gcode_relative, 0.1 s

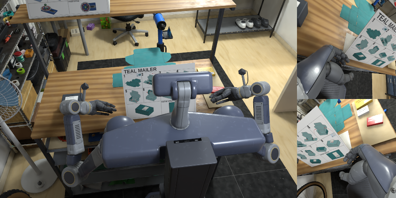R 352 -261 1066, -4 90 -43, 84 -20 -51, 31, tips 15 24 124, 21 70 125, 4 70 125, -12 71 122, -28 73 109. L 349 261 1065, -3 -90 -43, -84 -21 51, 31, tips 15 -24 124, 21 -70 125, 4 -70 125, -12 -71 122, -28 -73 109. Base. Camera -466 149 1926, 71 -6 -71, -11 -99 -2

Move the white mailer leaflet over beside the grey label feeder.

T1 G91 G1 X0.1 Y-0.2 Z-10.2
T2 G91 G1 X0.4 Y-0.6 Z-10.2
